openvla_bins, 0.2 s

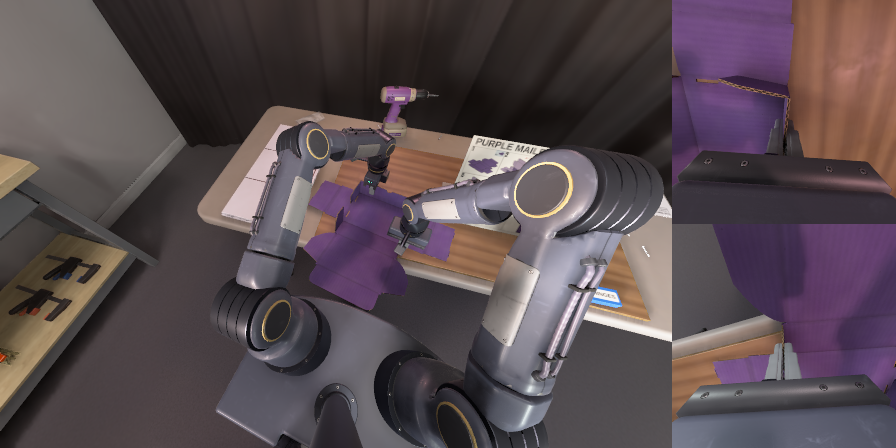R 212 72 757, 3 50 86, -89 -37 25, 2. L 142 -130 912, 1 52 86, 45 -77 46, 2. Base. Camera 761, 0 -53 -85

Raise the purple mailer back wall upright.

137 110 134 102 117 135 10 128 128 128 128 128 128 0 128 128 128
